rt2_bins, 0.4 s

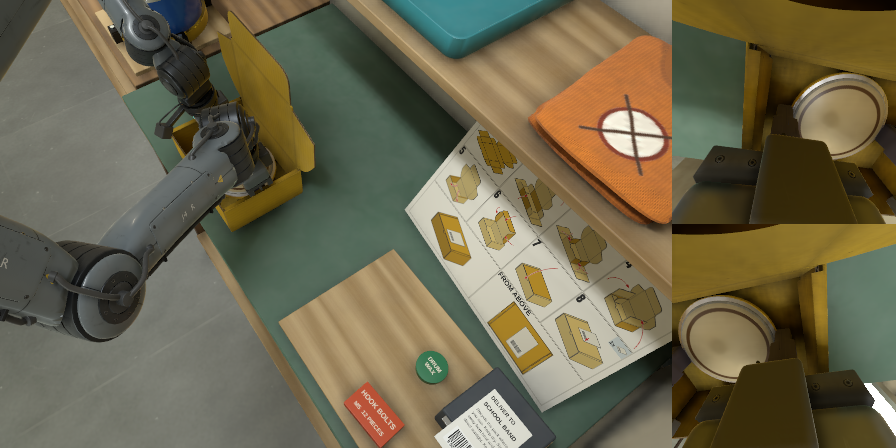R 208 151 819, 11 8 -99, 66 -75 1, 0. L 106 269 820, 10 10 -99, 67 -74 -1, 0. Base. Camera 427 -370 1638, -7 50 -87, 99 12 -1

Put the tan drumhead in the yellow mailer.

0 132 122 129 129 127 128 255 123 133 129 128 128 128 255 128 128 128
